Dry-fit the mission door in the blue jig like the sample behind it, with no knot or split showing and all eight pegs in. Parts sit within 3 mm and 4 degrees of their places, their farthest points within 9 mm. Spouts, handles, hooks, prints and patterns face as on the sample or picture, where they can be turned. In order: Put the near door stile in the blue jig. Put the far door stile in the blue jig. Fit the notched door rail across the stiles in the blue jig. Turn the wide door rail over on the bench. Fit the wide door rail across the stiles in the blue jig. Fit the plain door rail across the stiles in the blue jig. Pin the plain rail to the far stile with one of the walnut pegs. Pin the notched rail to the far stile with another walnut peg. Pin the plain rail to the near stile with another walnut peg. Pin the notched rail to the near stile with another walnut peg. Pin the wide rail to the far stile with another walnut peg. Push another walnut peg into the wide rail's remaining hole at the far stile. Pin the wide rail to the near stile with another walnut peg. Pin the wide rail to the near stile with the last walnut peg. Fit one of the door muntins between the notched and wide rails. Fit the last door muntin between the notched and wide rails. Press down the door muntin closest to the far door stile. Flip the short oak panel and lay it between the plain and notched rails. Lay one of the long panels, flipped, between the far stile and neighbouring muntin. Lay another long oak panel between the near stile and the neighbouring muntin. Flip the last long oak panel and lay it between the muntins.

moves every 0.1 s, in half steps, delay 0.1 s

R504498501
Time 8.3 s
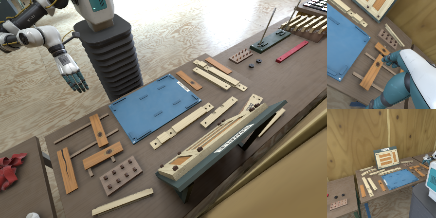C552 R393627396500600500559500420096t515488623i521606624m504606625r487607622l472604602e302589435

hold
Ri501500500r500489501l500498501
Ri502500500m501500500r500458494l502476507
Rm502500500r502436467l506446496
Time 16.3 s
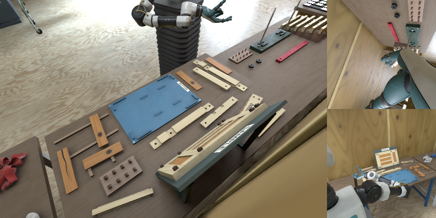C552 R583598495583453469554581522096t515488623i524605624m506606625r490540567l478539560e458610529

R470530438600536464500
R468538442596536464500
R463544445594536461500
R460552448591536460500
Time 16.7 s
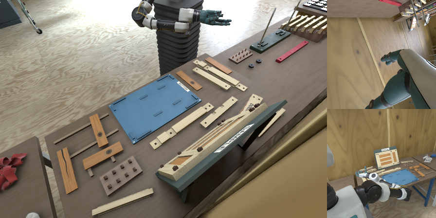C552 R575606480560473424578539548096t515488623i524605624m506606625r490540567l478539560e456614534

R459558452589536460500
R459560460582536461500e499518524
R460560467578536462500e495514521
R459562473574536461500e497514522
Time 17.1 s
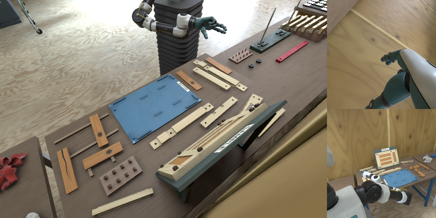C552 R564621469534517408594484531096t515488623i524605624m506606625r490540567l478539560e455618540

R460562477570536462500
R461562483563534465500
R464558486556534467500
R465556490552532468500
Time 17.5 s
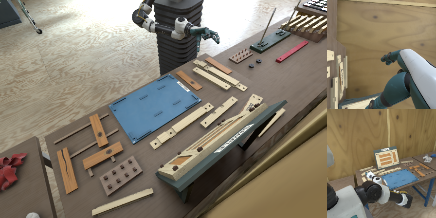C552 R556634466523548415590457500096t515488623i524605624m506606625r490540567l478539560e454620544

R466552495548532469500
R468548497543530472500
R472544498538528476500
R476538499531524480500
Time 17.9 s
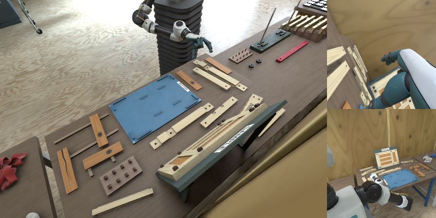C552 R549645465518569430576445465096t515488623i524605624m506606625r490540567l478539560e454622548

R479532502526522483500
R481528502522518484500
R485520503517516487500
R489514502514512491500
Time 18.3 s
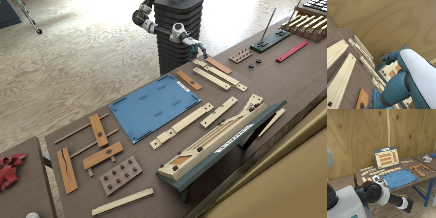C552 R544653465518579442562445444096t515488623i524605624m506606625r490540567l478539560e453623550

R496508501509508496500
R500504502
hold
R502498500500500500500
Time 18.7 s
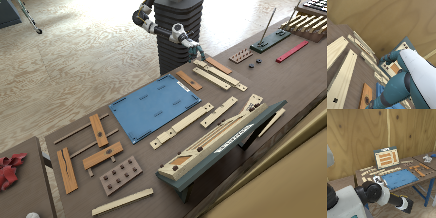C552 R543655465518581444559446440096t515488623i524605624m506606625r490540567l478539560e454624551

hold
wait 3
R503496503
R505494503
hold
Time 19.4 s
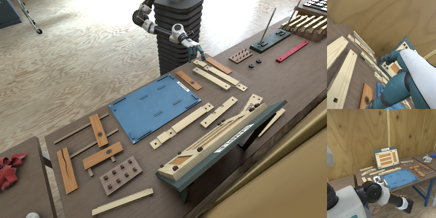C552 R542654465518581444558446440096t515488623i524605624m506606625r490540567l478539560e453624551

hold
R504498501
hold
R504498499t500504501i500494501m500495500
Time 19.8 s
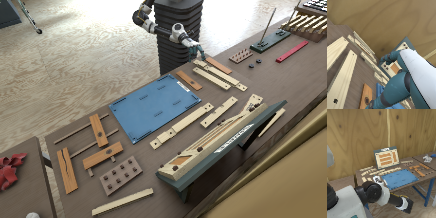C552 R543654466518581444558446440096t515488623i524605624m506606625r490540567l478539560e454624551

R508498490502508500500t500512501i500485501m500488500
R517500477506516501500t500511501i500486501m500488500
R533504462512528503500t500513500i500489500m500488500
R547508453516538503500t500512500i500491500m500488500
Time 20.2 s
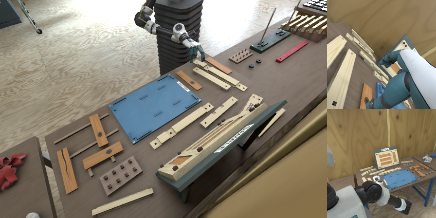C552 R544654463515582445555447436082t515497624i524592626m506596625r490540567l478539560e459628552

R559512454520550502500t500507500i500496500m500489500
R566514459522556501500t500507500i500496500m500495500
R566514469525560499500i500499500r500500499
R565512475523560497500t500513499i500494499m500496499r500501498l501500498
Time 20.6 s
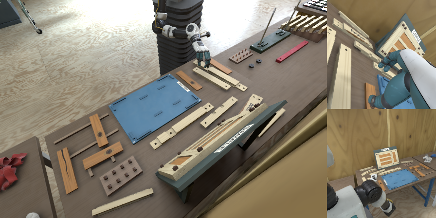C552 R553657455499589454533457416062t515508624i524585626m506584625r490540567l478539560e491641553

R561512485522560494500t500503500i500499500m500497500r500500499l501500499
R559512490523560491500t500499500i500499500m500499500
R556512496521560488500r500500501
R553510501519560488500
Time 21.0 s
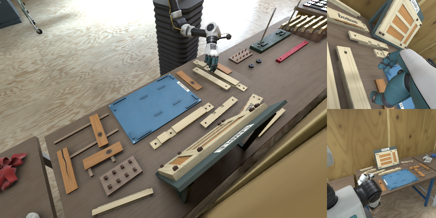C552 R565661451487595473494472404053t515514624i524583625m506582625r490540565l479539559e522638549

R551512509518560485500
R548512515516560483500
R542514525514558483500
R533512536512556482500
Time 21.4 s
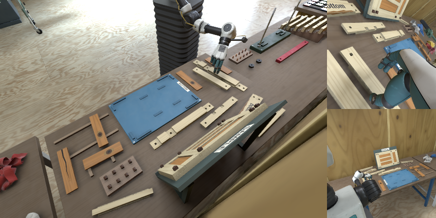C552 R576664453489599490454486413057t515511624i524583625m506583625r490540566l479539559e542626542

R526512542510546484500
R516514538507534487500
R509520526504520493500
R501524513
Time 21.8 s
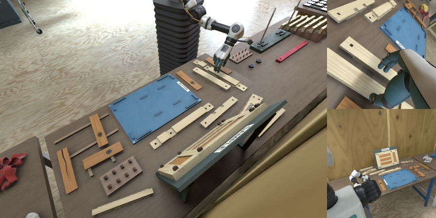C552 R582668460499600499427498432057t515511624i524583625m506583625r490540566l479539559e550618541

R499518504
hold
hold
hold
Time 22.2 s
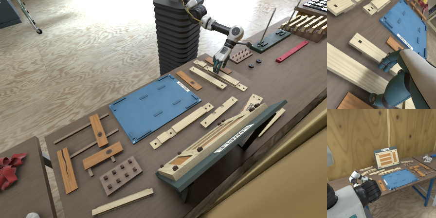C552 R582672461500600500425500434057t515511624i524583625m506583625r490540566l479539559e550618541

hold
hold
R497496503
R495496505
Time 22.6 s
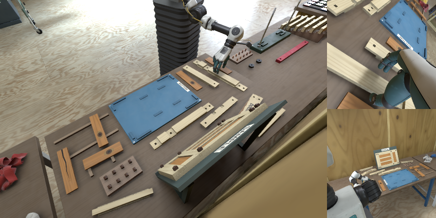C552 R582672461500600500425500434057t515511624i524583625m506583625r490540566l479539559e550618541

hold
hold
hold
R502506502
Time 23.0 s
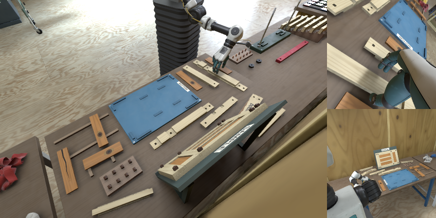C552 R582672462500600500425500434057t515511624i524583625m506583625r490540566l479539559e550619541

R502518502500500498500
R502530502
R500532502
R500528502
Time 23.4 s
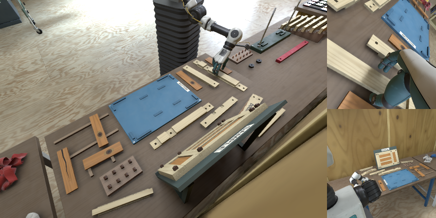C552 R582676462500600501425501434057t515511624i524583625m506583625r490540566l479539559e550618541

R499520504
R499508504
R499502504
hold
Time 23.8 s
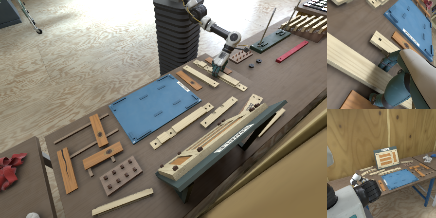C552 R582680462500600500425501434057t515511624i524583625m506583625r490540566l479539559e550617540

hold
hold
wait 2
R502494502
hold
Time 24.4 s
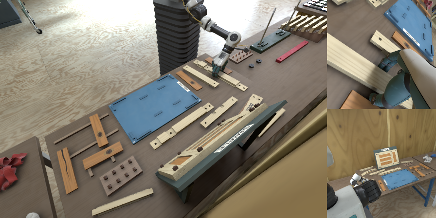C552 R582681462500600500425501434057t515511624i524583625m506583625r490540566l479539559e551617540

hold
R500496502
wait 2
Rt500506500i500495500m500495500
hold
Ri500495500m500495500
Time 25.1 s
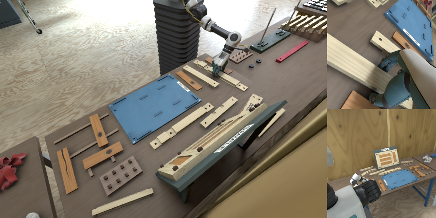C552 R582681462501600500425501434055t515512624i524582625m506582625r490540566l479539559e551617540

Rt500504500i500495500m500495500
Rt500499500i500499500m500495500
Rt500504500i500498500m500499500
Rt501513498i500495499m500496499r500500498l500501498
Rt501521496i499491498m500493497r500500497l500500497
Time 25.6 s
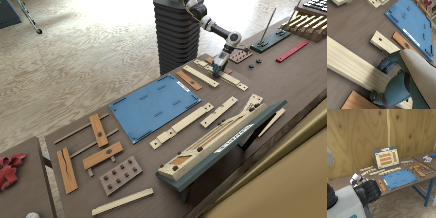C552 R582680462500600500425501434047t515515624i524577626m506576626r490540566l479539559e551617540

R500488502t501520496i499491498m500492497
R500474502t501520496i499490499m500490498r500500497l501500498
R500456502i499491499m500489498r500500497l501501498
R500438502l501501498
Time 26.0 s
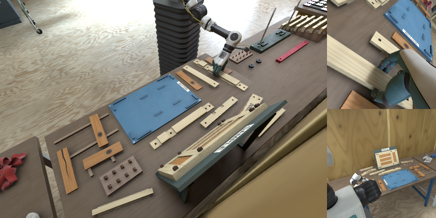C552 R582679462500600500425501434041t515520624i523575625m506577625r490540563l479539556e551617540

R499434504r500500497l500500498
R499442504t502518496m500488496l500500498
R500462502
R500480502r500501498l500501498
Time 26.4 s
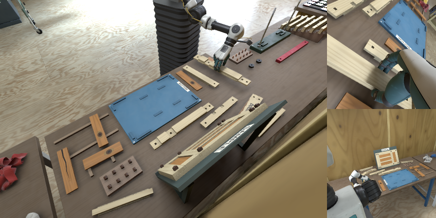C552 R582668462501600500425501434041t515520624i523574625m506576626r490540560l479540554e550619541

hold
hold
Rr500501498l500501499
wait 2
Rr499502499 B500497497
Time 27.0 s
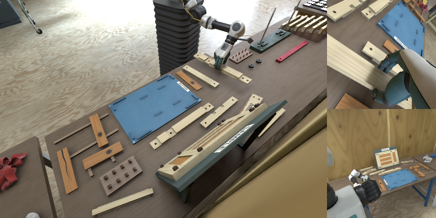C552 R582666462500600500425501434041t515520624i523574625m506576626r490541557l478541551e550618541

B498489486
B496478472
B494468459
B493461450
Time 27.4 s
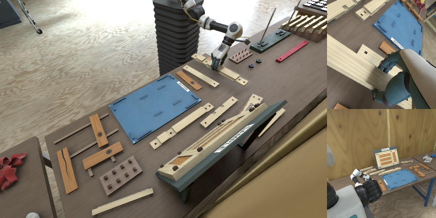C552 R574666458500600500422500437041t515520624i523574625m506576625r490543556l478542551e543618537

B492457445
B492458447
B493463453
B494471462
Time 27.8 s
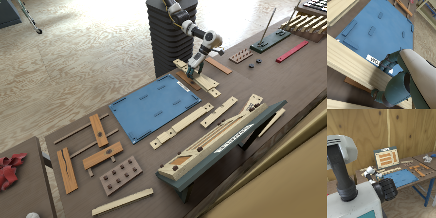C552 R534666441501600501414501450041t515520624i523574625m506576625r490543556l478542551e517619525

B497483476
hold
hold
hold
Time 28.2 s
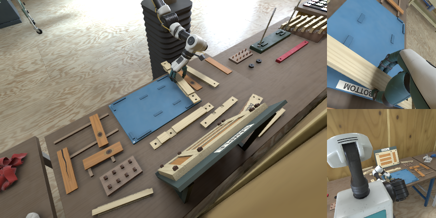C552 R514666436501600500410501456041t515520624i523574625m506576625r490543556l478542551e504618521

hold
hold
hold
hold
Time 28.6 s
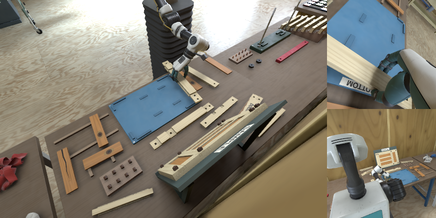C552 R515666436501600500410501456041t515520624i523574625m506576625r490543556l478542551e504618521

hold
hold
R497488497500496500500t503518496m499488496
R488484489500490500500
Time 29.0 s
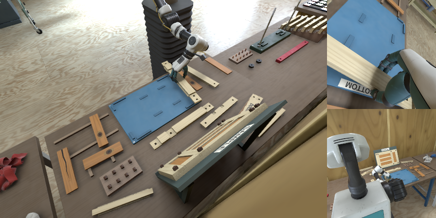C552 R515666436501600500410501456041t515520624i523574625m506576625r490543556l478542551e504618521

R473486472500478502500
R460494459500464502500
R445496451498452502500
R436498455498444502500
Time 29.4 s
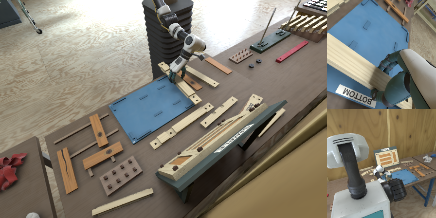C552 R510664431500600501417500444041t516520624i523574625m505576625r490543556l478542551e500619520

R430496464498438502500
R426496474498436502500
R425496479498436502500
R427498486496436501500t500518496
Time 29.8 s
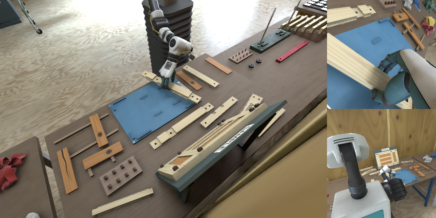C552 R497665422499600499446499416041t516520624i523574625m505576625r490543556l478542551e485626520

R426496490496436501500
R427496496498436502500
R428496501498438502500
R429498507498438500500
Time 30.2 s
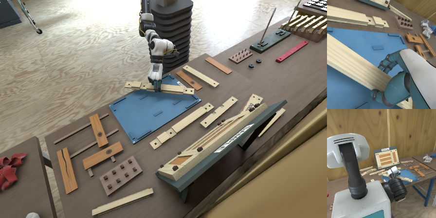C552 R482665420499600497487497401041t515520624i523574625m505576625r490543556l478542551e463629522

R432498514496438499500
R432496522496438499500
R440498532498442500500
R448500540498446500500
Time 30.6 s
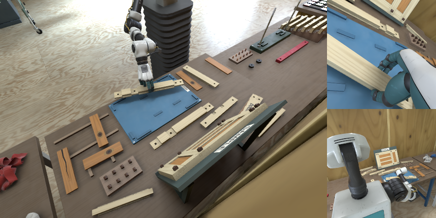C552 R469666421500600494529495405041t515520624i523574625m505576625r490543556l478542551e439624524

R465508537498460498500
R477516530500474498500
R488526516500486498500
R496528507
